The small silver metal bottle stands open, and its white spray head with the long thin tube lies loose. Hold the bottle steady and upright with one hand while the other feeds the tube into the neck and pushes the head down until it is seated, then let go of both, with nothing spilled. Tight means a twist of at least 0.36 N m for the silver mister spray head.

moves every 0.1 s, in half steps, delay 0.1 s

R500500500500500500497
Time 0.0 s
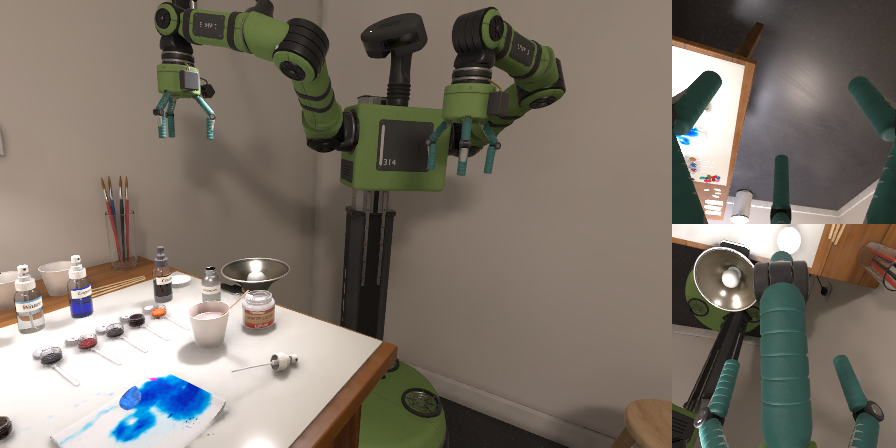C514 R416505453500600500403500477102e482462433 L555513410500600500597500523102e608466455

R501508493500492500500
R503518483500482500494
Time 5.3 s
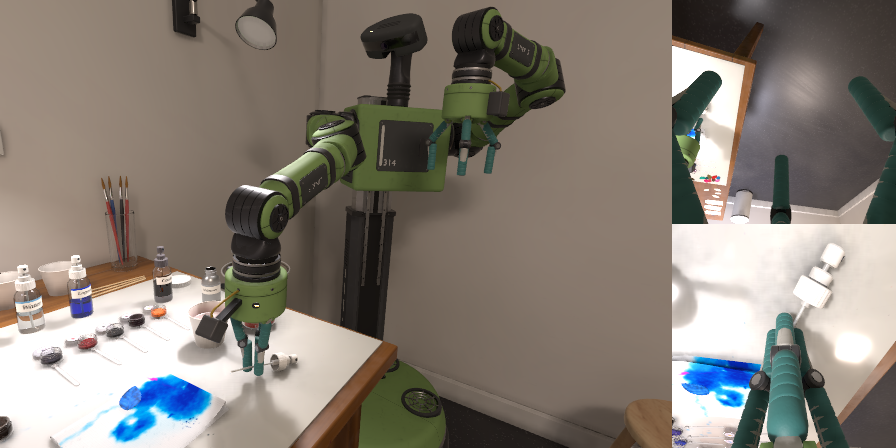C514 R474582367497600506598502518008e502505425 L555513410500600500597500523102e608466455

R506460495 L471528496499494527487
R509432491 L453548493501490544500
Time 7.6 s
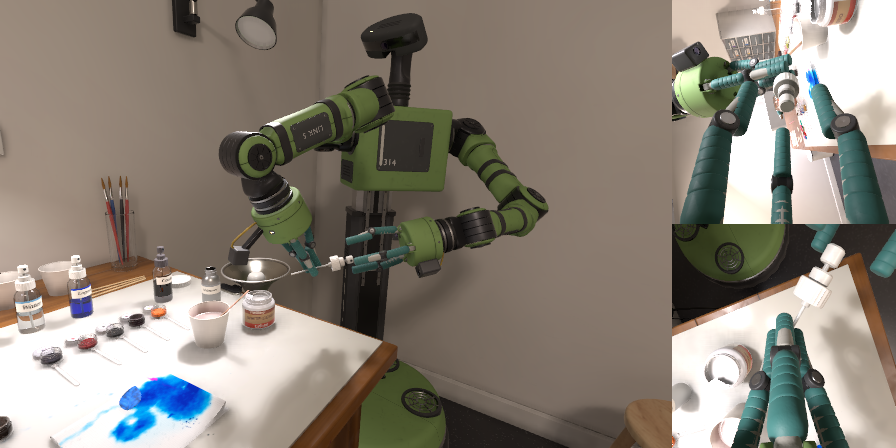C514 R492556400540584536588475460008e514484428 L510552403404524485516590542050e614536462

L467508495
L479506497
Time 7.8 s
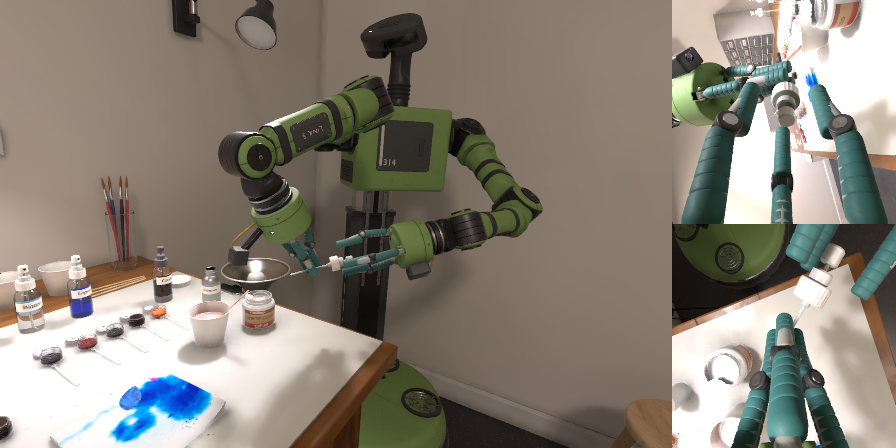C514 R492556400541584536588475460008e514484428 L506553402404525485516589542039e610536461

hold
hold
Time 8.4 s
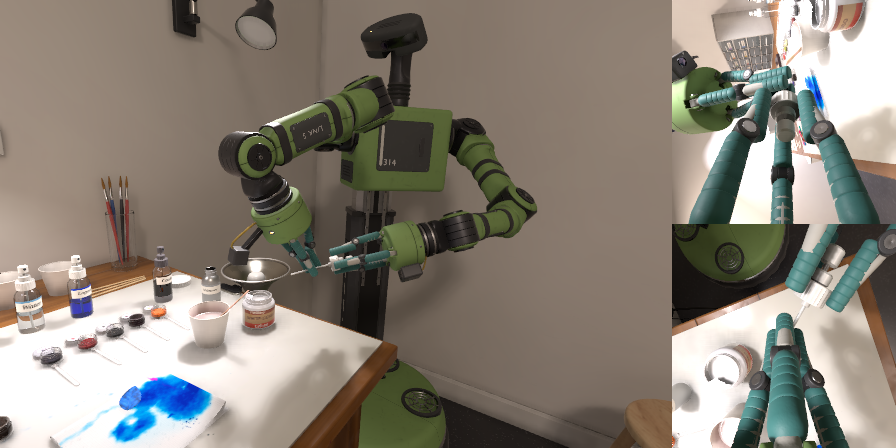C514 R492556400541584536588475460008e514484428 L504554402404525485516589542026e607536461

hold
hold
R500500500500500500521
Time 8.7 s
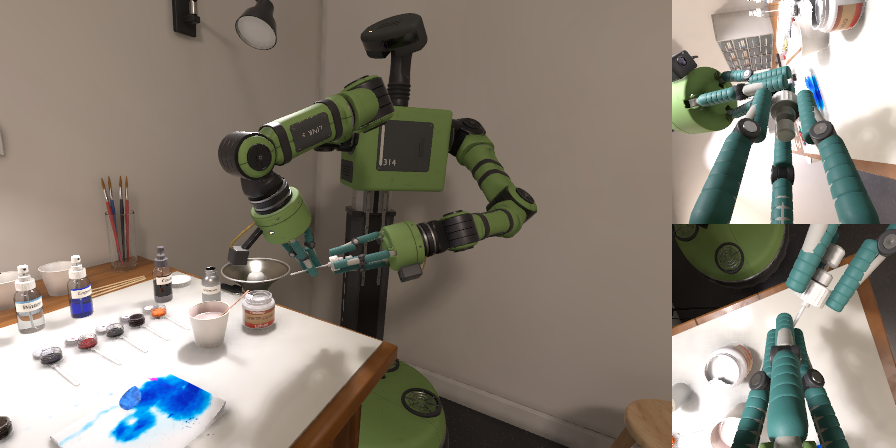C514 R492556400541584536588475460007e514484428 L504554402404525485516589542025e607536461

hold
hold
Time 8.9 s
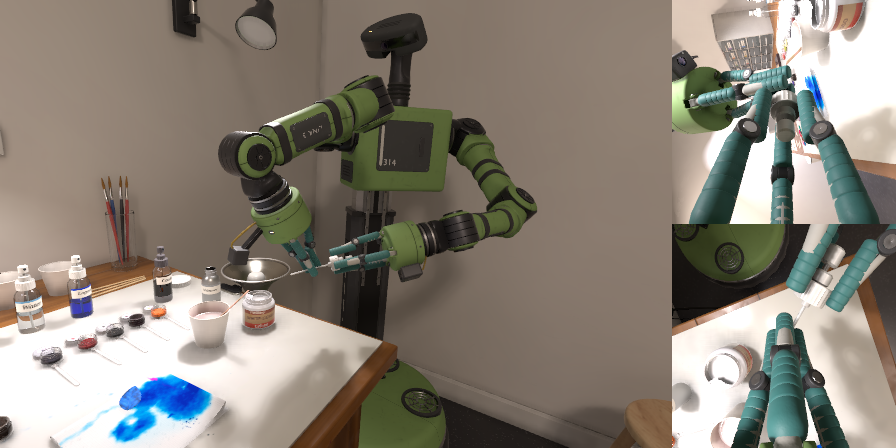C514 R492556400541584536588475460013e514484428 L504554402404525485516589542025e607536460

hold
R496490495500500500503
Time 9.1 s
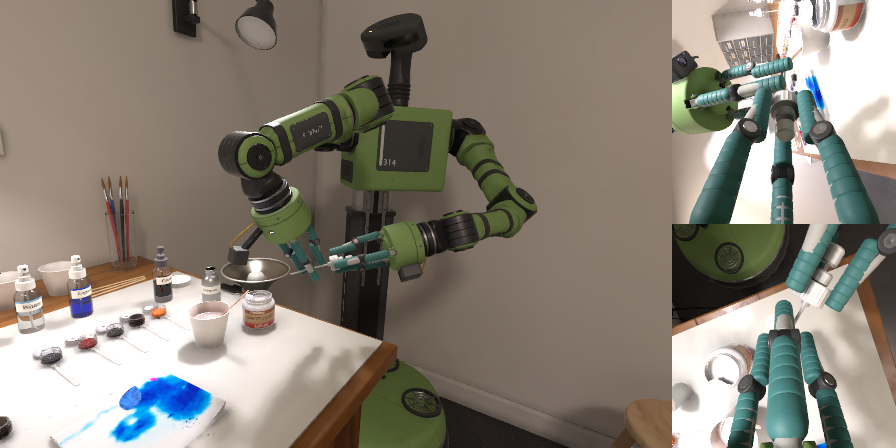C514 R492556400541584536588475460029e514484428 L504554402404525485516589542025e607536461

R488472488
R481458493504506498504
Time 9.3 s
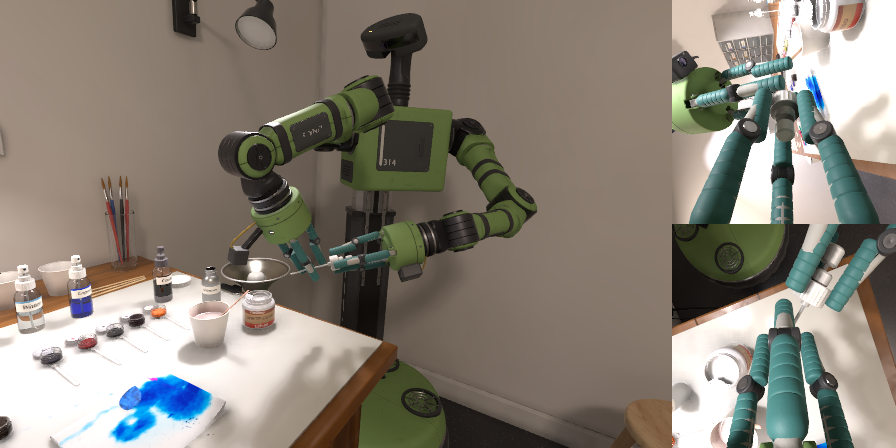C514 R492556400541584536588475460032e513484428 L504554402404525485516589542025e607536461

R479454512512518492500e466468498
R484468543522534485500e457462498
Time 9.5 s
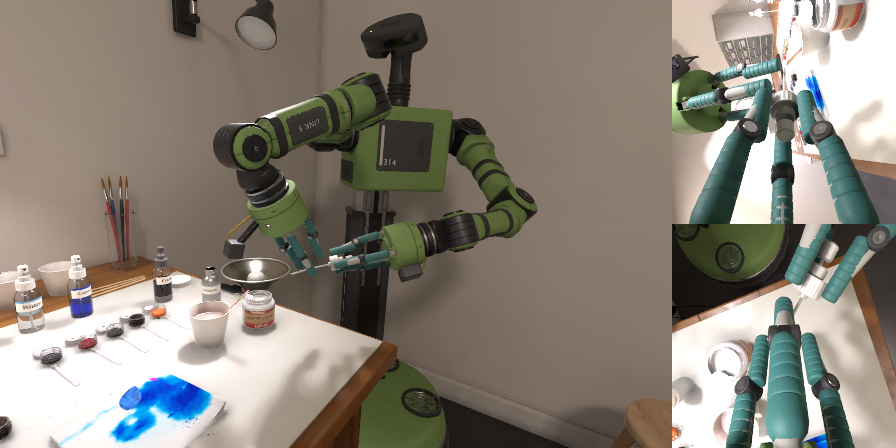C514 R490552399541584536588475459036e512483427 L504554402404525485516589542025e607536461

R493490574532548479500e460470499
R498510596539554475500e463488497 L502496504501498497500
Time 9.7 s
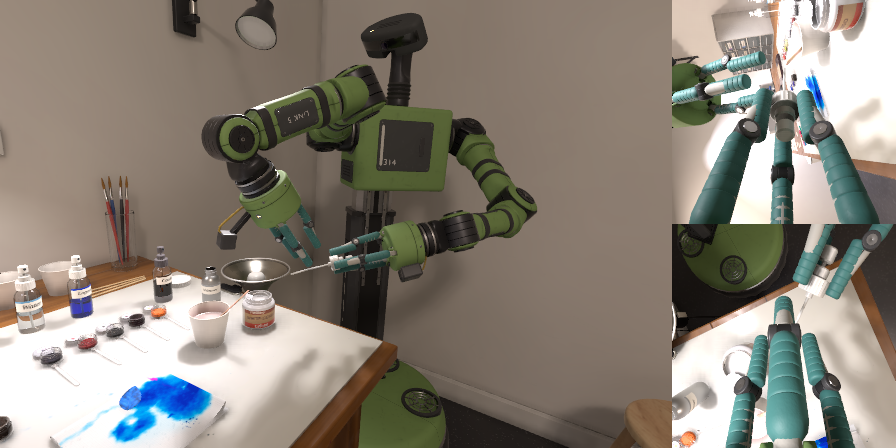C514 R488548402547580537582474449036e508479427 L504554402404525485516589542025e607536461

R502518605541558474500e454490495 L504492509503496492500
R505520606541558474500e446496494 L509486515506494484500
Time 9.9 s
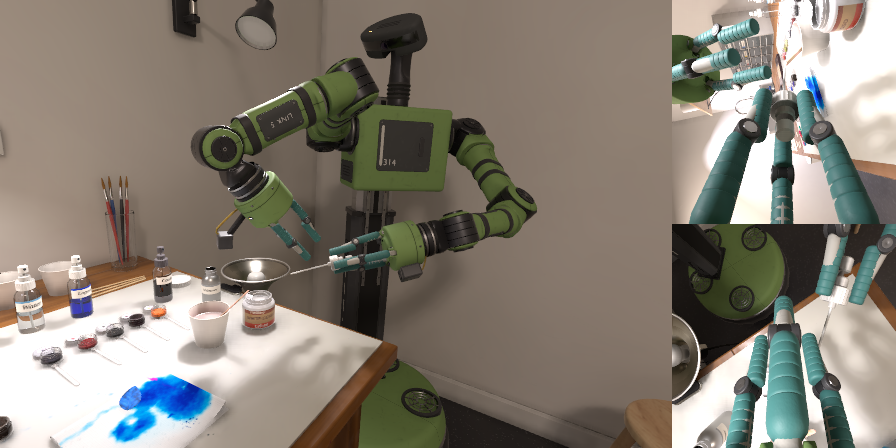C514 R488549410559572536570475433036e505478427 L504554402404525485517589542025e608536460

R502518605541560474500e434496495 L514482525509492476500e548416466
R501518601541558474500e419506496 L516476534512490470500e549378458
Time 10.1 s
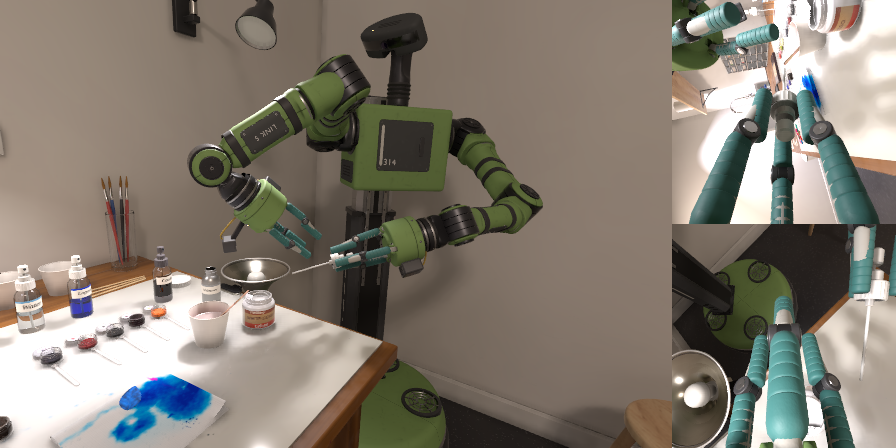C514 R488551420572562533555480419036e500477426 L504553403406529483519588544025e611533459

R496518595543558473500e409516498 L520472544516488464500
R488518583543558473500e392520504 L525468548519488460500
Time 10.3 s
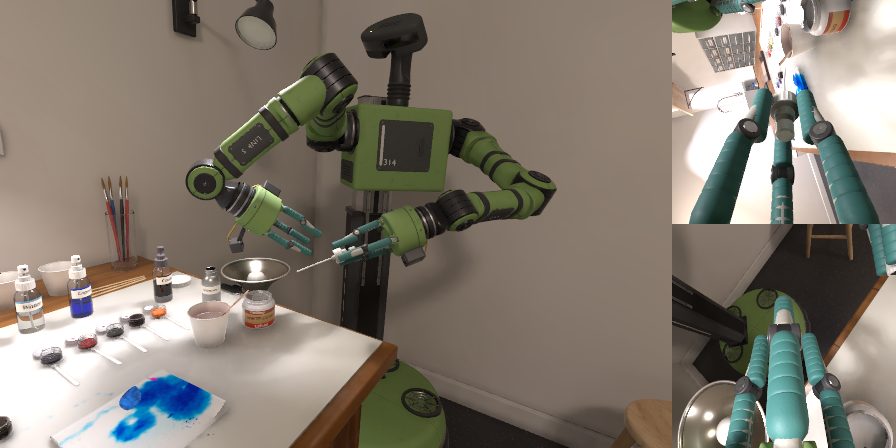C514 R488552429582552525537487408036e493477426 L506551406409538481526584547025e615523455

R478516572541560474500e373524515 L527468549522486457500
R467514557541560474503e365522528 L527466549522484457500
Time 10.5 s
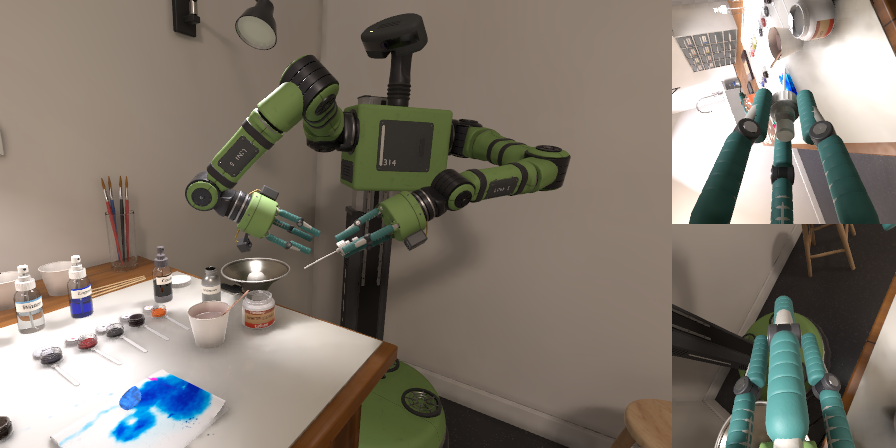C514 R488554435588544518523495403036e484479426 L507548409414546480531580551025e618507452

R459512545541558474500e359522543 L525466550521484455500
R450512530541558474506e358516560 L528464551521484455500
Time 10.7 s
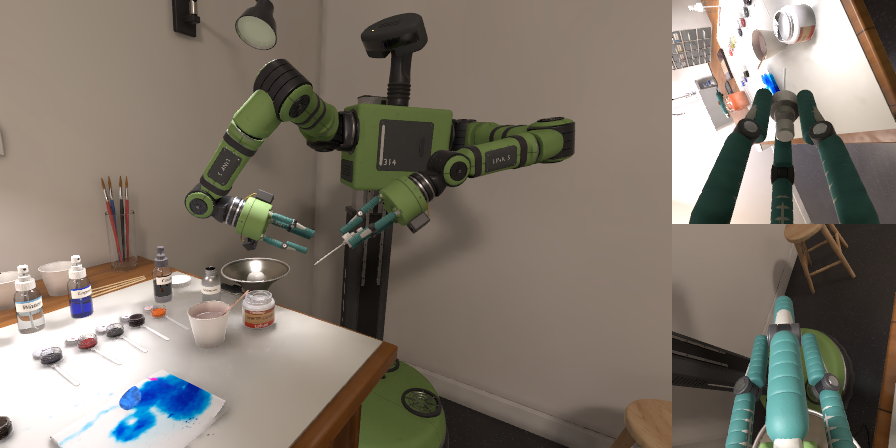C514 R485555442594533502499510400038e471481428 L510545415424562480541569559025e617492451

R443510515539558475500e358508579 L526464552521484455500
R433510503539558475507e367508593 L527464554519484456500
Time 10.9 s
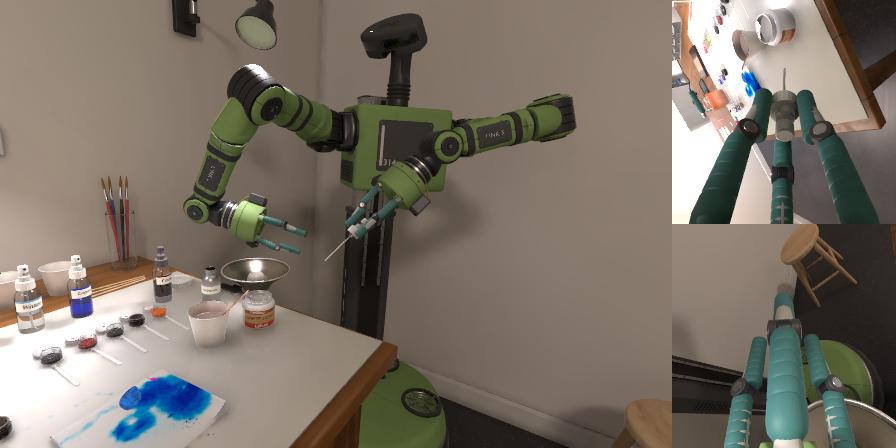C514 R481556446596525488482523404044e458483433 L513542419434573480547560565025e615482451

R422508490539558475500e386502597 L525462554519486456500
R412506477541558474506e404502598 L525460554521486455500
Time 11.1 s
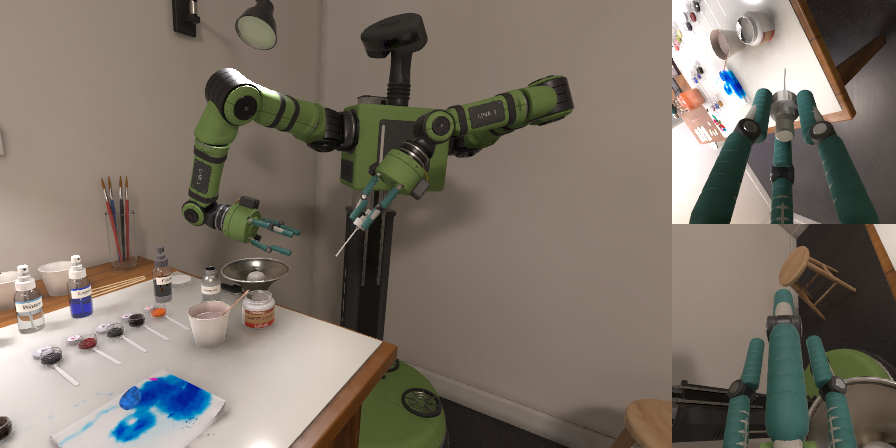C514 R475557446594520473468537413051e446483441 L516538424446582482550549571025e612474453

R406506464541560474500e425498590 L525462554521486455500
R401506458541560474507e442496580 L524462553522486457500
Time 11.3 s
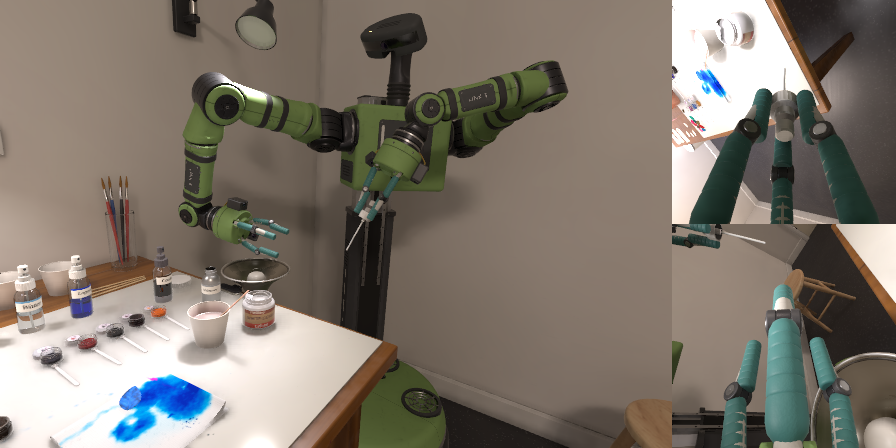C514 R467558444590517459456550425058e436483450 L518535428459590484553538576025e608467454

R397506455541560474500e463496557 L524464553520486458500
R399506454539558475505e480494533 L522464547520488462500
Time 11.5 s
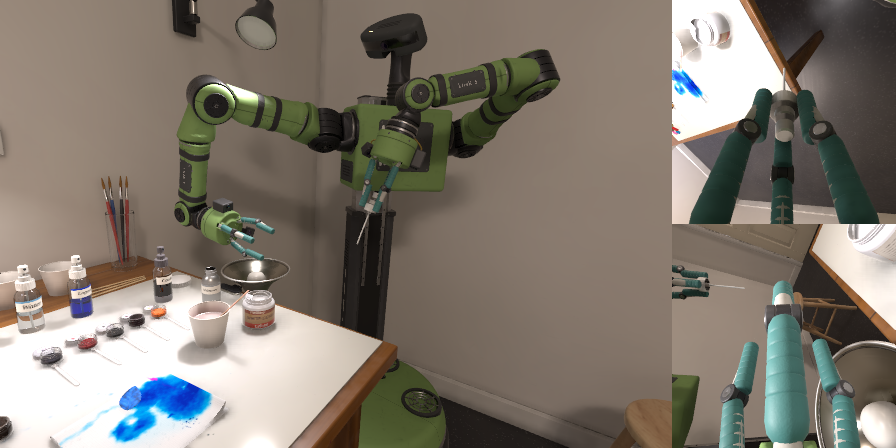C514 R461558442584516448450560437060e431483458 L520532432469594487554529579024e603462456

R403506457537556476500 L518470543516490468500
R416506462533548480500 L513476533514492474500
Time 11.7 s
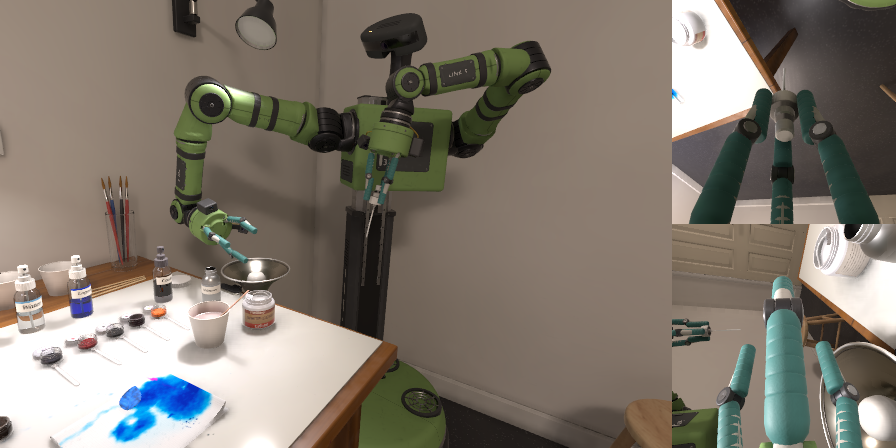C514 R449559437572518433445574460070e428483462 L523528437485599492552515584024e599458458

R436504470525538486503 L510482526510492480500
R459502479515524491500 L508488518507496486500
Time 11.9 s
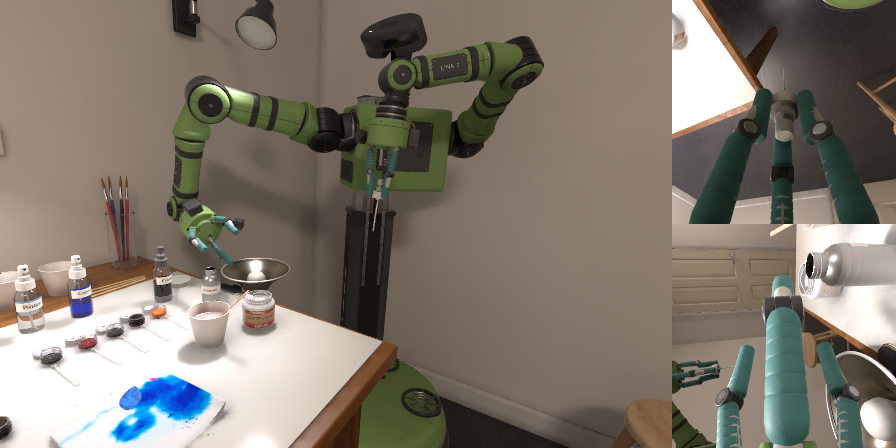C514 R441560433562521424446581478070e428483463 L525526440493600496551506586024e595456459

R480500490 L504494509504498494500
hold
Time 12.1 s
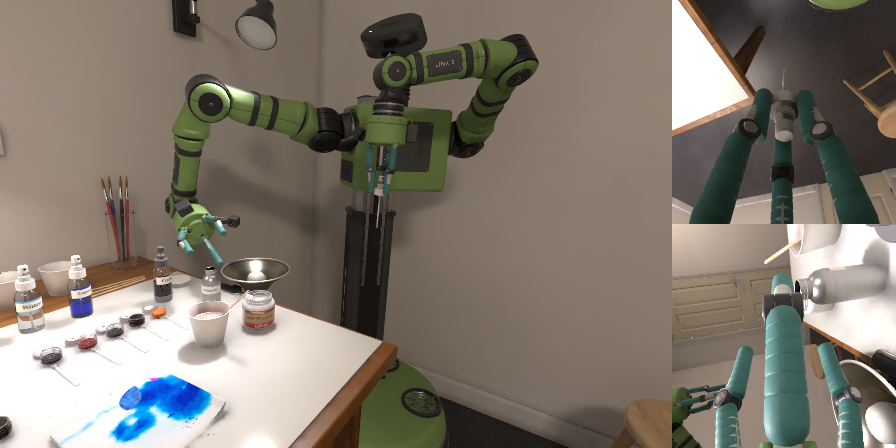C514 R437560432557523421446583486073e428482462 L525525442498600498550502587024e593455460

hold
hold
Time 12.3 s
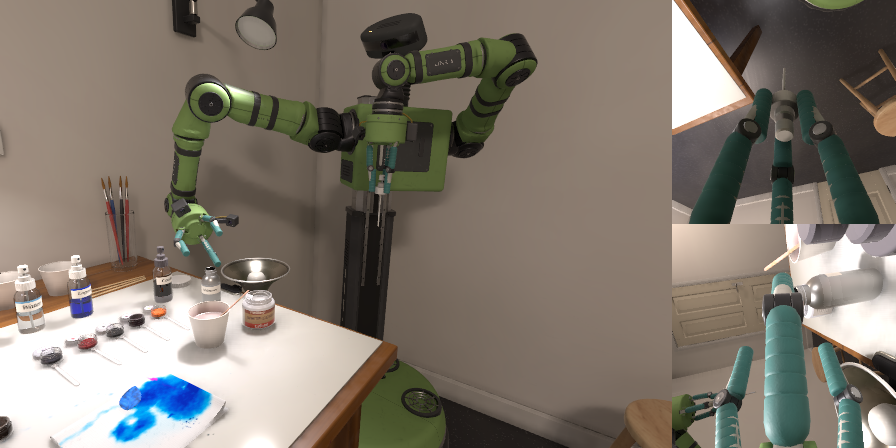C514 R436560431555524420448584489073e428482462 L526524442500600499549501587024e593455460

R507516490501502502497
R512534483501502502494
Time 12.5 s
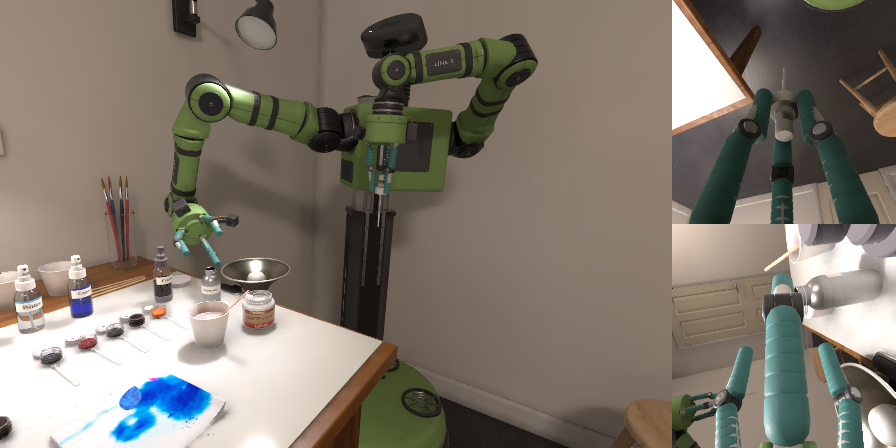C514 R436560431555524420447584489073e428482462 L526524442499600500549501587024e593455460

R519554475
R521562470e475542536
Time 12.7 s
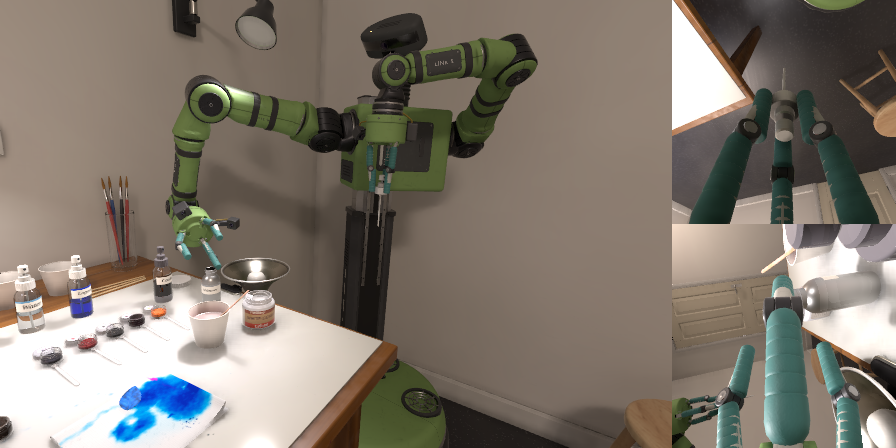C514 R437562429554524419447584490066e428483463 L526524442499600500549501587024e593455460

R521560470500500500497e473542546
R520552471500500500495e475538547
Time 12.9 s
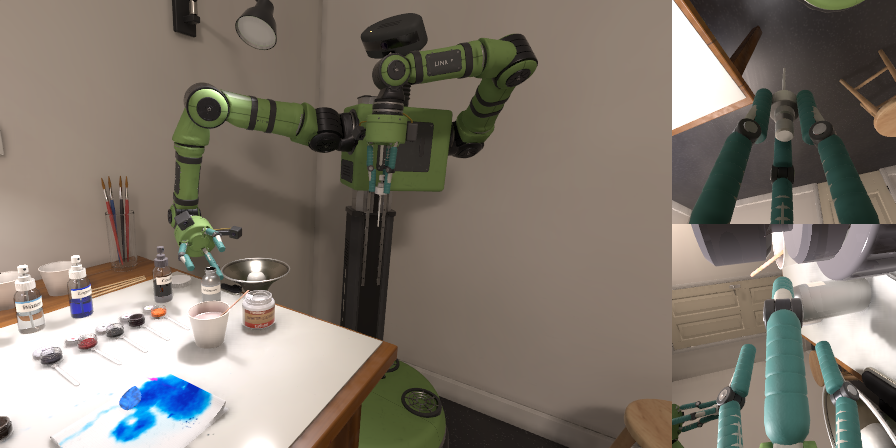C514 R439568427554524419447584490067e425487466 L526524442499600500549501587024e593455460

R517542475e481534544
R514534478503500501495e486528535
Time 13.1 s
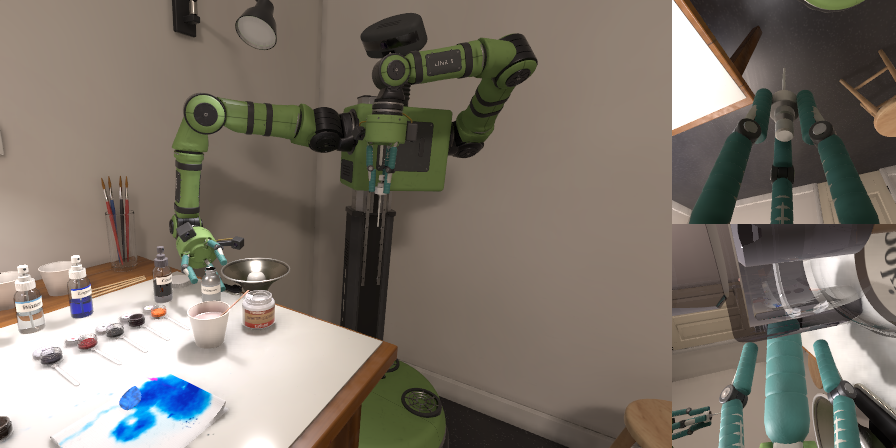C514 R440572424554524419447584489062e423491471 L526524442499600500549501587024e593455460

R509524487e491520524
R504516494503500501496e495514513
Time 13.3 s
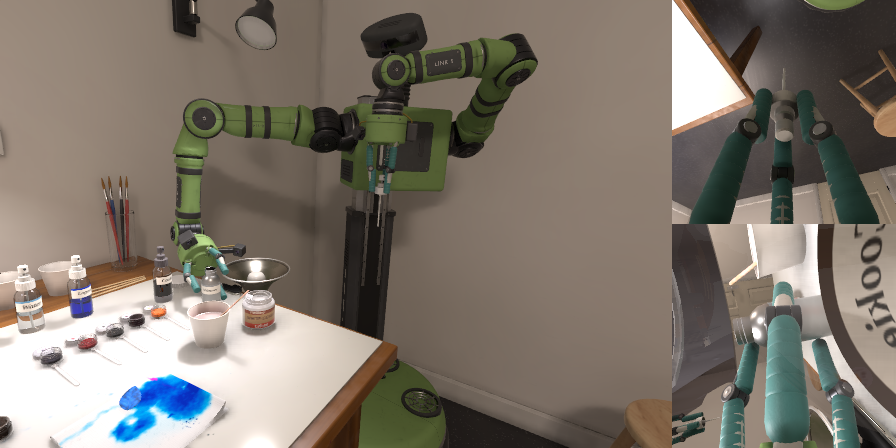C514 R442576422554524419447584489056e421494474 L526524442499600500549501587024e593455460

R499510498e496510511
R500506500e493506510
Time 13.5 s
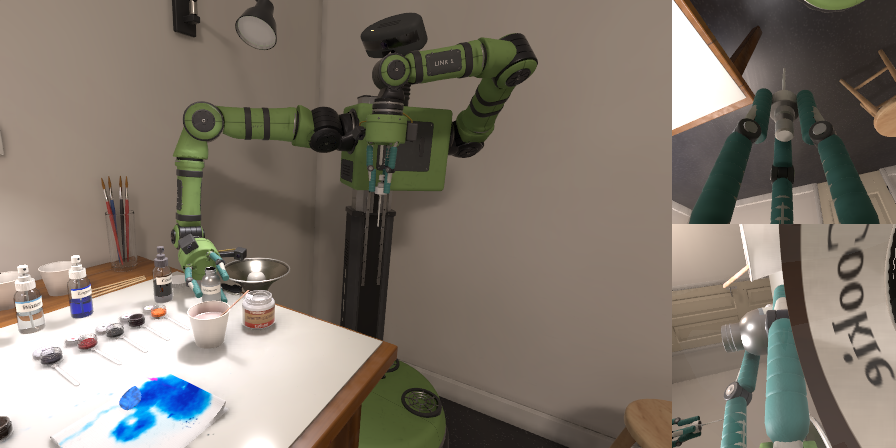C514 R442578421554524419447584490052e421495476 L526524442499600500549501587024e593455459

Re498504505
R500502500500500500500
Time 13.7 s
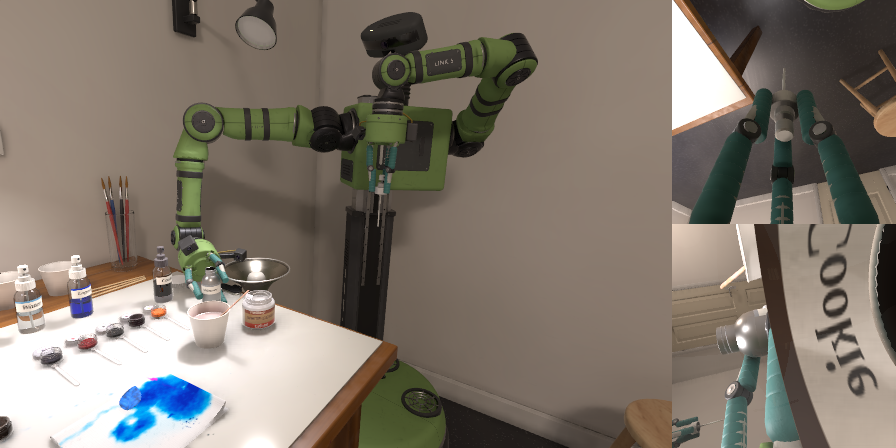C514 R442579421554525419447584490052e420496477 L526524442499600500549501587024e593455459

hold
R500500500500500500460 L500498500
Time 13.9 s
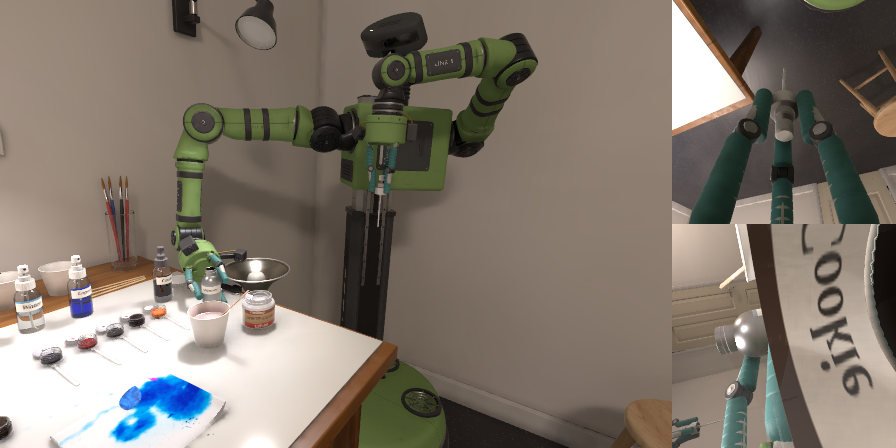C514 R442579421554525419447584490052e420496477 L526525443499600500549501587024e593455459

R500500500500500500460
R500500500500500500460
